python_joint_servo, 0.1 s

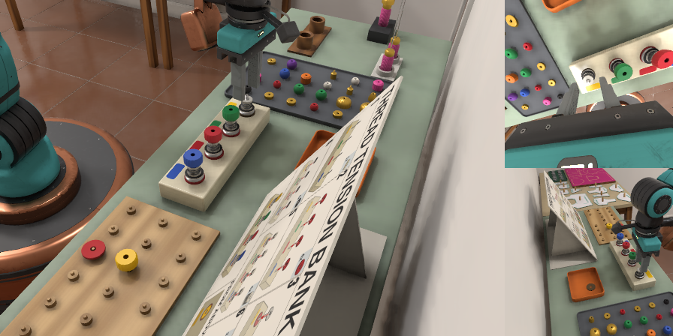R joints -27 1 106 0 73 -166, 596 271 90, 0 0 -100, 23 -97 0, 39. Camera 1079 -226 536, -50 54 -68, 72 70 2
arm.servo_j([-0.471, 0.024, 1.844, -0.005, 1.273, -2.901])
arm.gripper.move(0.039)

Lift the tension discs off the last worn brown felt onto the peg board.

arm.servo_j([-0.472, 0.035, 1.885, -0.005, 1.220, -2.899])
